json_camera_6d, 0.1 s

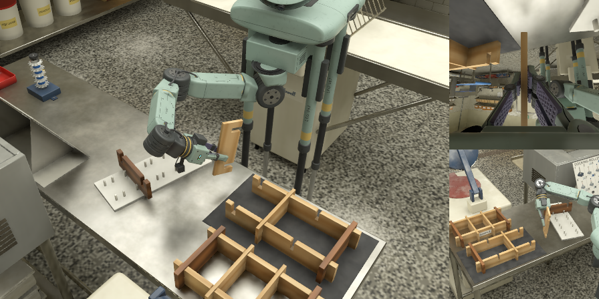R -11 20 1391, 69 18 70, -51 -57 65, 9. Base. Camera 1921, 1 -75 -66
{"arm": {"position": [-0.011, 0.020, 1.391], "rotation": [-0.511, 0.805, 0.302, -0.508, -0.566, 0.650], "gripper": 0.009}, "base": [0.000, 0.000, 0.000]}

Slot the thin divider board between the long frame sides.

{"arm": {"position": [0.013, 0.011, 1.366], "rotation": [-0.604, 0.786, 0.131, -0.570, -0.542, 0.618], "gripper": 0.000}, "base": [0.000, 0.000, 0.000]}
